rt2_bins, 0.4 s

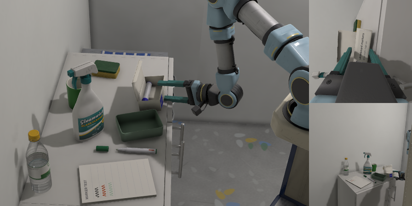R 76 -656 42, 19 -95 -24, -15 22 -96, 55. Camera 1284 134 1109, -65 -45 -61, -58 81 3

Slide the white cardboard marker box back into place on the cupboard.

0 136 114 127 168 154 129 79
